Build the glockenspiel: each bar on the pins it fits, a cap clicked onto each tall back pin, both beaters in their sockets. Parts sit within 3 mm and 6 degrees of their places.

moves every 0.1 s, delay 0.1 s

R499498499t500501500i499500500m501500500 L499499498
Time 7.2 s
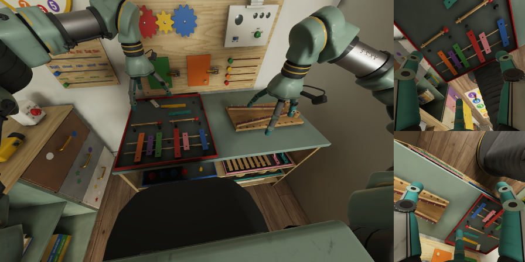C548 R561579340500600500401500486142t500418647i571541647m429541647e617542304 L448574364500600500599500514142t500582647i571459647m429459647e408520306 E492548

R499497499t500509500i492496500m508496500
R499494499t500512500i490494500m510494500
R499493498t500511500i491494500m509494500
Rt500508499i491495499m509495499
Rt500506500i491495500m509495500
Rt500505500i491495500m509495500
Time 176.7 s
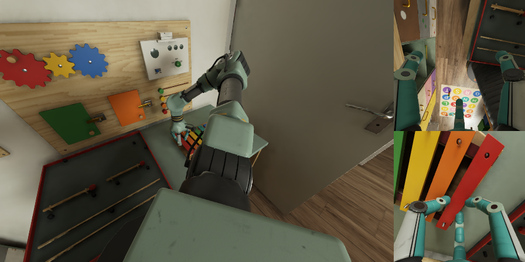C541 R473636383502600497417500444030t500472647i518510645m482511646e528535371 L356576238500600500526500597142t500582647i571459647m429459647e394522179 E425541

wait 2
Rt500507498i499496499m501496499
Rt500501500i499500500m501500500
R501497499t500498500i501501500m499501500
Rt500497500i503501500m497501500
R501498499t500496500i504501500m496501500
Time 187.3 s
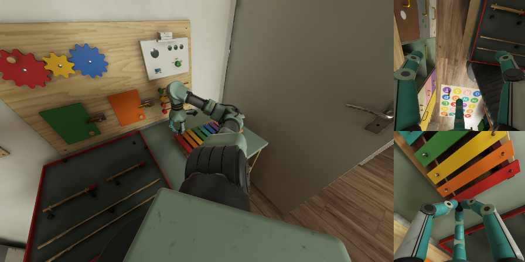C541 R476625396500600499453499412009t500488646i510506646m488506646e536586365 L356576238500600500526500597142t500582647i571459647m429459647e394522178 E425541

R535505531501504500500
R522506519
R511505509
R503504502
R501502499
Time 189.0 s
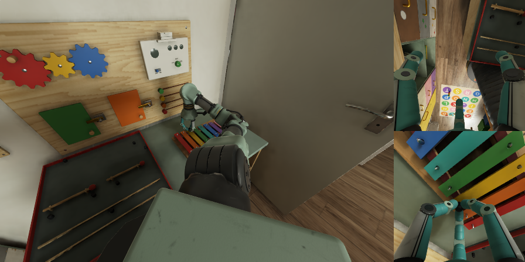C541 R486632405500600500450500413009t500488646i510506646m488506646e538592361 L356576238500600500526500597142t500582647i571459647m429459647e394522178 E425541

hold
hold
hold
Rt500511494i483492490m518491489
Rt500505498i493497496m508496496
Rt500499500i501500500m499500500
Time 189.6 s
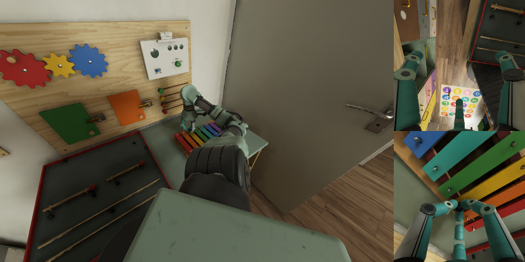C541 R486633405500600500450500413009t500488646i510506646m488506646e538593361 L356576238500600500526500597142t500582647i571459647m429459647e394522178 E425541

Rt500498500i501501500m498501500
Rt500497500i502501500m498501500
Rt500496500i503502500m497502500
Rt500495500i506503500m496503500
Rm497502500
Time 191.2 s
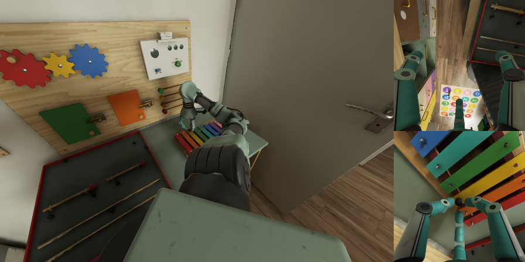C541 R485629405500600500450500413024t500480647i517510647m482510646e539589363 L356576238500600500526500597142t500582647i571459647m429459647e394522178 E425541

hold
Rt500506500i496497500m504498500
hold
Rt500506500i496497500m504498500
Rt500506500i495498500m504498500
Rt500506500i495498500m504498500
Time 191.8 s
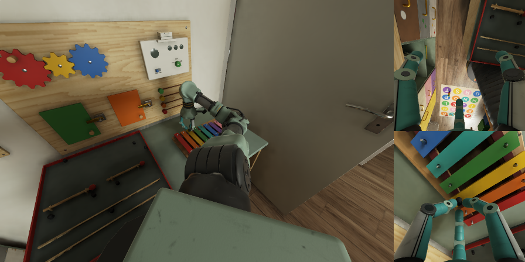C541 R485629405500600500450500413013t500487647i513507647m486507647e539589363 L356576238500600500526500597142t500582647i571459647m429459647e394522178 E425541

Rt500506500i495498500m504498500
Rt500506500i495497500m505498500
Ri495497500m505498500
R501500498i495497500m505498500
R501503498t500502499i495497499m505497500
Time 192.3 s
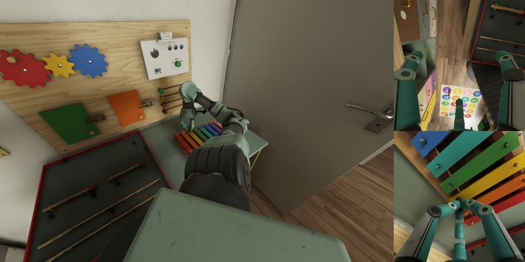C541 R485629405500600500450500413001t500494648i508505648m492505647e539589363 L356576238500600500526500597142t500582647i571459647m429459647e394522178 E425541

R501506499t500504498i496497498m503498498
R501510499t500509496i491494494m508495495
R501513498
R501516498
R501518497
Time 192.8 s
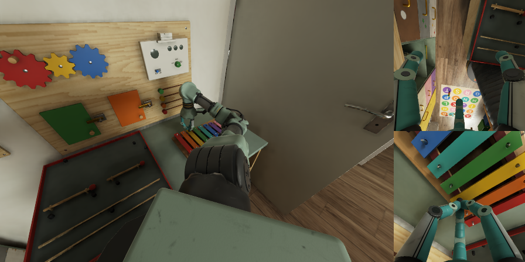C541 R485630406500600502450501413000t500496647i507506648m493505647e538590363 L356576239500600500526500597142t500582647i571459647m429459647e393522180 E425541

R501518497
R501515497
R501509497e498506498
R501501497497500500500e500500500
R501494497
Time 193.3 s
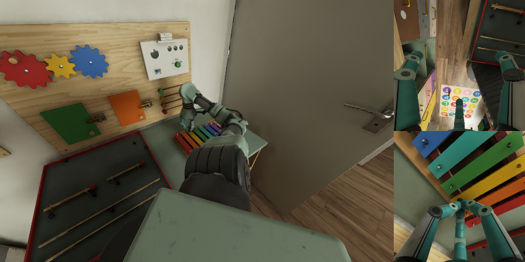C541 R485630406500600502450501413000t500496647i507506648m493506647e538590363 L355576239500600500526500597142t500582647i571459647m429459647e393522180 E425541

R501489497
R501489497
Rt500507496i491493494m508494495
Rt500508495i489492493m509493494
Rt500509495i488492493m510493494
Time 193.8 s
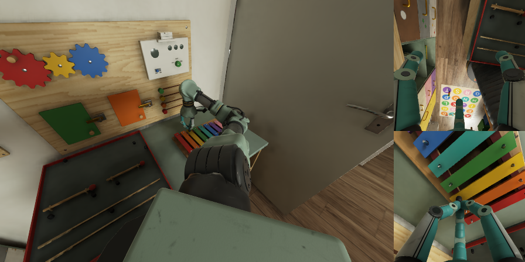C541 R485627405500600500450500413000t500496647i506505647m493505647e539588363 L356576238500600500526500597142t500582647i571459647m429459647e394522179 E425541

Rt500510495i487491492m511492493
Rt500510494i487491491m512492492
Ri487491492
R499495498t500507495i491493493m508494494
R495487497499501501500t500499498i498498496m502498497
R484482495497503504500t500489500i507503499m493504500
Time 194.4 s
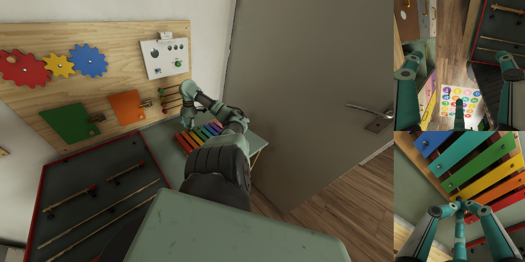C541 R485627404500600500450500413000t500495647i506505647m493505646e539587363 L356576238500600500526500597142t500582647i571459647m429459647e394522178 E425541

R465484492492506508500t500485500i512506500m489506500
R448491489488508512500m490506501e473487514
R437496487486509514500e467490514
R434498486485510515500e466495511
R434498486485511516500i501500500m499500500e465499509
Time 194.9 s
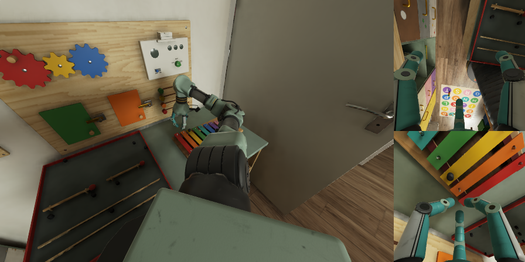C541 R468623401487598487444482419024t500480646i517510646m483510646e530581368 L356576238500600500526500597142t500582647i571459647m429459647e394522179 E425541

R436498486485511517500e465507505
R438499486485511517500i499499500e464516501
R441499486486511516500
R443499487488510512500
R446499487493509506500
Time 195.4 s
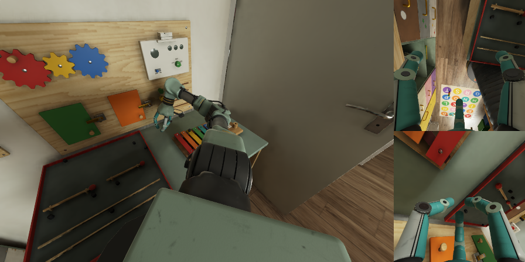C541 R441623395463588471440453435025t500480646i517510647m483510646e516586369 L356576238500600500526500597142t500582647i571459647m429459647e394522178 E425541

R447498487501508496500
R449498486507506488500
R451497487512506483500
R454497488513505481500
R458496489514505480500
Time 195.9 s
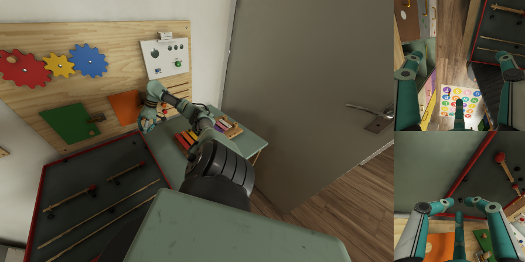C541 R420623390470593478429462440024t500479646i517510647m483510646e495586369 L356576238500600500526500597142t500582647i571459647m429459647e394522178 E425541

R462497490514505480500
R468498491514505480500
R474504493512505482500
R479515494509503487500
R484524495505502493500e467511481
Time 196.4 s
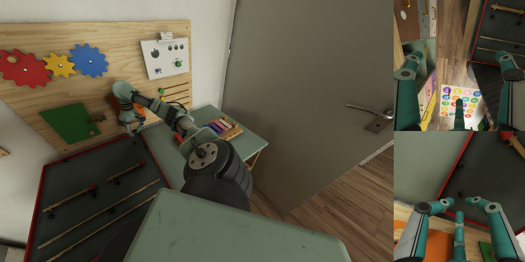C541 R407624388496600497419495442024t500479646i517510647m483510646e472582363 L356576238500600500526500597142t500582647i571459647m429459647e394522178 E425541

R490524496
R496517497
R500508498501500500500
R501503498
hold
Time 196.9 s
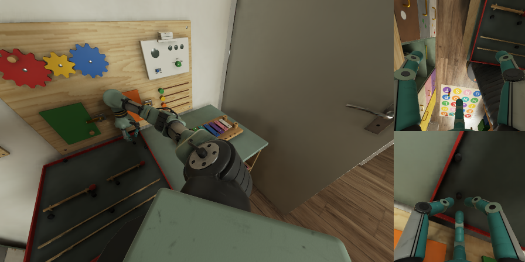C541 R403632387500600500418500442024t500479646i517510647m483510646e468586360 L356576238500600500526500597142t500582647i571459647m429459647e394522178 E425541

hold
hold
hold
R502508499
R502517498
R502525498
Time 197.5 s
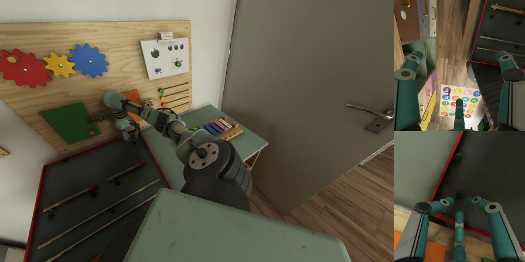C541 R403634387500600500418500442024t500479646i517510647m483510646e468587360 L356576238500600500526500597142t500582647i571459647m429459647e394522178 E425541

R501525498
R501519499
R501512499
hold
hold
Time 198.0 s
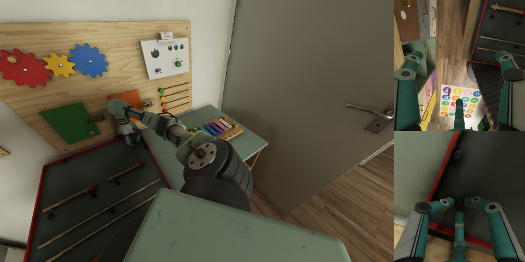C541 R403643387500600500418500442024t500479646i517510647m483510646e468590358 L356576238500600500526500597142t500582647i571459647m429459647e394522178 E425541

hold
R501498498
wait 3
Rt500504500i496498500m503498500
Rm504498500
Rt500504500i496498500m504498500
Rt500505500i496497500m504497500
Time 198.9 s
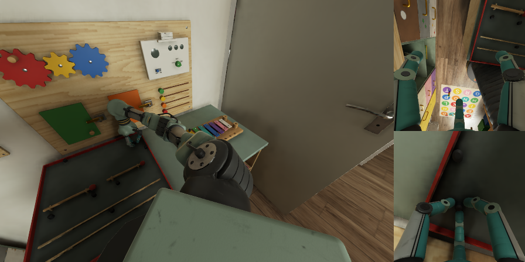C541 R403643387500600500418500442018t500483646i514508647m485509647e468590358 L356576238500600500526500597142t500582647i571459647m429459647e394522178 E425541

Ri496497500m504497500
Rt500504500i496497500m504497500
Rt500501499i498499499m502499499
Rt500507497i491495495m509495495
R501498499t500513493i484491489m516491489
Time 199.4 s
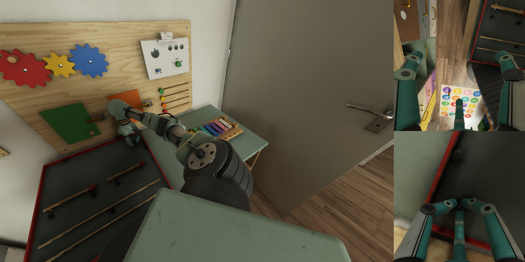C541 R403643387500600500418500442012t500486647i512506647m488507647e468590358 L356576238500600500526500597142t500582647i571459647m429459647e394522178 E425541

Rt500516491i480489486m520488486
Rm519489487
Ri481491488
hold
Rm518488488
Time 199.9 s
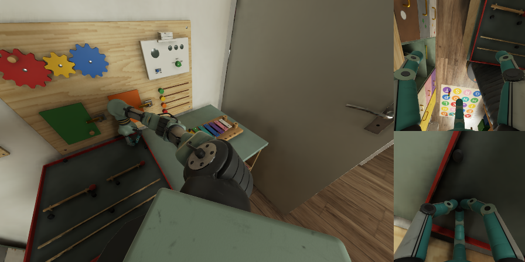C541 R403643387500600500418500442009t500488646i510505645m489507646e468590358 L356576238500600500526500597142t500582647i571459647m429459647e394522178 E425541

hold
hold
R501484499
R503468499
R509449501
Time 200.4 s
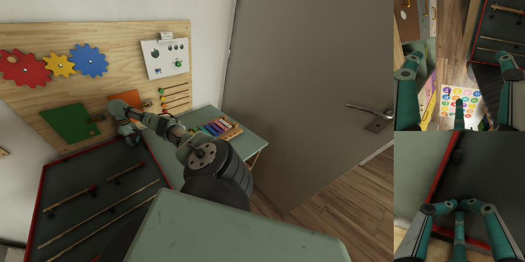C541 R403641387500600500418500442009t500488646i510505645m489507646e468589359 L356576238500600500526500597142t500582647i571459647m429459647e394522178 E425541

R516441502499500501500
R522449504495500507500
R525464505491500513500
R529480506487500517500
R533488507486500520500
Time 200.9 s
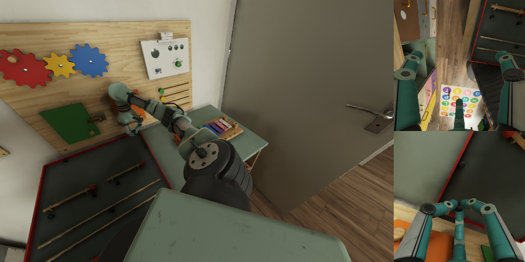C541 R410623388492599495419490443009t500488646i510505645m489507646e480583367 L356576238500600500526500597142t500582647i571459647m429459647e394522178 E425541

R539494509485500521500e560509511
R546496511486500521500e565509508
R551498512486500520500e566507504
R555498513487500519500e565504501
R560498514492500511500e560496500
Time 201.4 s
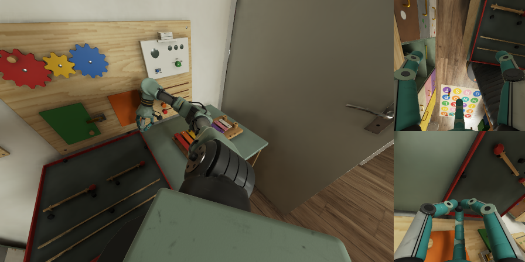C541 R426621392464590475427456448008t500488646i510505645m489507646e508585370 L356576238500600500526500597142t500582647i571459647m429459647e394522178 E425541

R564498515499500502500e553488500
R567497514506500492500e547481500
R569497513510500485500e540481499
R570497513512500482500e535487496
R571498514512500482500i482492489m518487487e531494494
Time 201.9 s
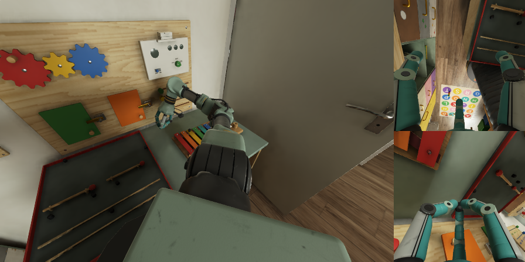C541 R451621399466591477425459448009t500488646i510505645m489507646e528580369 L356576238500600500526500597142t500582647i571459647m429459647e394522178 E425541

R571498515512500482500e528500492
R572499515511500482500
R570499515511500482500
R567501514511500482500
R556509511509500486500
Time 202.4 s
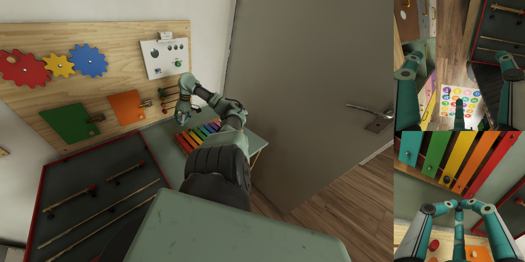C541 R480621406488599492419486443009t500488646i510505645m488506646e540581365 L356576238500600500526500597142t500582647i571459647m429459647e394522178 E425541

R543517508507500490500
R526520505
R513517502502500497500
R505511500
R502506499
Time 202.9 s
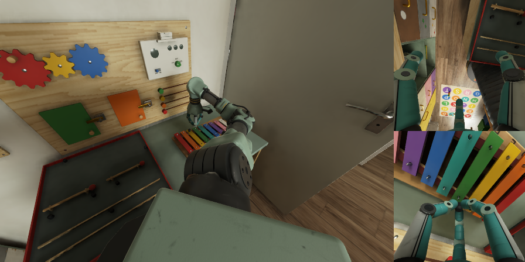C541 R494627409500600500418500442009t500488646i510505645m488506646e543586362 L356576238500600500526500597142t500582647i571459647m429459647e393522178 E425541

hold
hold
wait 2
R501501498
R501503498
R502505498
